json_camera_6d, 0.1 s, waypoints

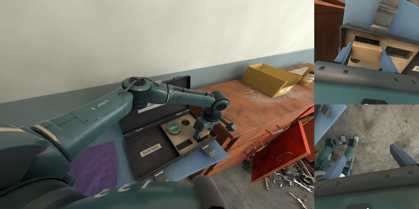R 405 121 227, 0 75 66, 100 6 -7, 110. L 226 143 561, 0 75 66, -89 31 -34, 64. Base. Head 20 41. Camera 534, 0 -75 -66
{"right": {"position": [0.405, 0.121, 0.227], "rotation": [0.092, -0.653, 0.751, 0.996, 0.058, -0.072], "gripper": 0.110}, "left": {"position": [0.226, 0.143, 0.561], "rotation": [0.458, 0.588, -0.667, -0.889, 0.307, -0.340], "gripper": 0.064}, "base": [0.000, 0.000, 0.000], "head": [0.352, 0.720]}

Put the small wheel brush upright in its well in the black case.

{"right": {"position": [0.406, 0.121, 0.228], "rotation": [0.090, -0.659, 0.747, 0.996, 0.059, -0.069], "gripper": 0.110}, "left": {"position": [0.226, 0.151, 0.569], "rotation": [0.457, 0.589, -0.666, -0.889, 0.307, -0.338], "gripper": 0.058}, "base": [0.000, 0.000, 0.000], "head": [0.350, 0.720]}
